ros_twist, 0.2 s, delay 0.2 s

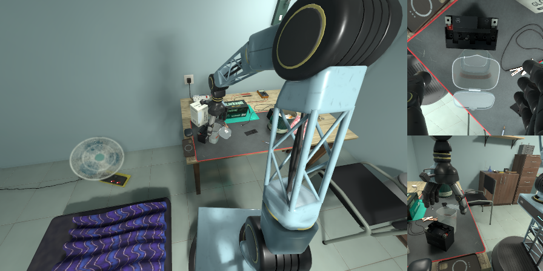R 646 153 907, 0 0 -100, 91 -42 0, 143, tips 0 -85 177, 30 83 178, 0 82 178, -30 82 178. Base. Head 2 48. Camera 19 206 1496, 67 2 -74, 3 -100 0

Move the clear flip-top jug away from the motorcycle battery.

twist: {linear: {x: 0.001, y: 0.003, z: -0.081}, angular: {x: 0.00, y: 0.00, z: 0.00}}
gripper: {position: 0.116}
thumb: {thumb_x: 0.000, thumb_y: 0.020, thumb_z: -0.002}
index: {index_x: 0.000, index_y: -0.034, index_z: 0.001}
middle: {middle_x: 0.000, middle_y: -0.033, middle_z: 0.000}
ring: {ring_x: 0.000, ring_y: -0.034, ring_z: 0.001}
cmd_vel: {linear: {x: 0.000, y: 0.000}, angular: {z: 0.00}}
head: {pan: 0.00, tilt: 0.00}
